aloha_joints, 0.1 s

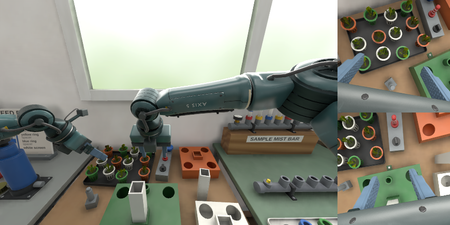R joints 122 6 -104 93 -79 77 84, 456 49 231, 35 0 -94, 0 -100 0, 58. L joints 120 70 -111 109 -81 61 4, 499 284 206, 43 -30 -85, -56 -83 0, 110. Torso joints 263. Base. Head 0 20. Camera 122 0 502, 94 0 -34, 0 -100 0
[2.087, 1.224, -1.943, 1.910, -1.407, 1.071, 0.071, 1.00, 2.125, 0.100, -1.810, 1.615, -1.375, 1.348, 1.473, 0.53, 0.263, 0.000, 0.000, 0.000, -0.002, 0.351]

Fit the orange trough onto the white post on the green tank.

[2.086, 1.224, -1.943, 1.910, -1.407, 1.071, 0.071, 1.00, 2.038, 0.163, -1.845, 1.562, -1.419, 1.296, 1.282, 0.53, 0.263, 0.000, 0.000, 0.000, -0.001, 0.352]
